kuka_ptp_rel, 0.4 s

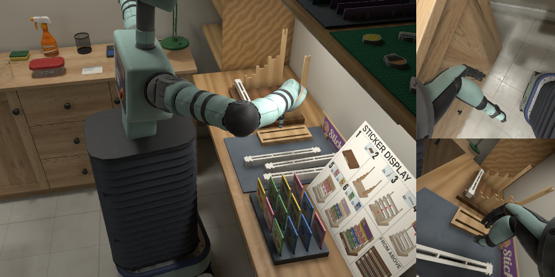R joints 85 92 -83 115 135 -52 -25, 441 -258 1004, 0 0 -100, 40 92 0, 28, tips 13 19 105, 17 60 105, 3 59 105. L joints 27 107 -110 129 6 -28 165, 68 430 752, -24 -52 -82, -34 -74 57, 81, tips 13 10 103, 18 -89 104, 3 -90 105. Torso joints 250. Base. Camera -162 -1284 1844, 24 75 -62, 95 -32 -1

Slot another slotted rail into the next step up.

R: PTP_REL {A1 -10.56, A2 -3.28, A3 -0.44, A4 -11.42, A5 12.79, A6 -5.98, A7 -29.80}
R: GRIP(28.4)
L: PTP_REL {A1 -0.07, A2 -0.46, A3 -0.01, A4 -0.36, A5 -0.02, A6 -0.08, A7 0.18}
SET_torso({t1 1.9})
